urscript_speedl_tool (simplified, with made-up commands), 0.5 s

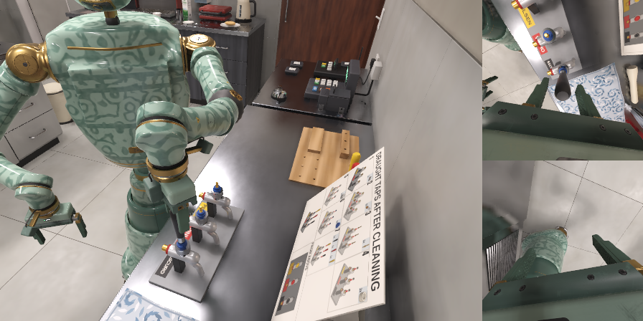R -539 738 547, 0 100 0, -97 0 -24, 110. L -119 443 381, 0 100 1, 57 1 -82, 52. Base. Camera 1561, 1 61 79, 100 -2 0

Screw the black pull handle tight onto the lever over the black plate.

right: speedl(in_tool([0.000, 0.000, 0.000, 0.00, 0.00, 0.00]), a=5)
right: rq_move(0)
left: speedl(in_tool([0.000, 0.000, 0.000, -0.01, -0.01, -2.19]), a=5)
left: rq_move(134)
set_base([0.000, 0.000, 0.000])
